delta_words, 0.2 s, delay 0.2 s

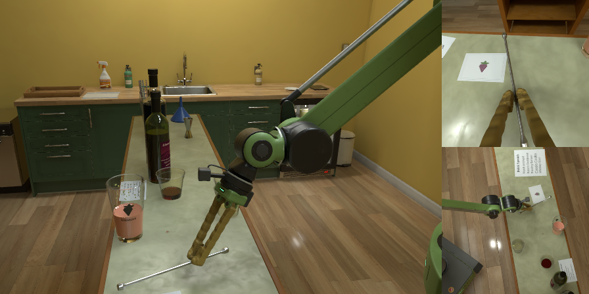R -44 466 628, -46 84 -27, -50 1 87, 4. Camera 515, 0 34 94, 100 -1 0

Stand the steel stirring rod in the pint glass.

R left 2 up 17 away 2 tipaway 3 ccw 2 close 4
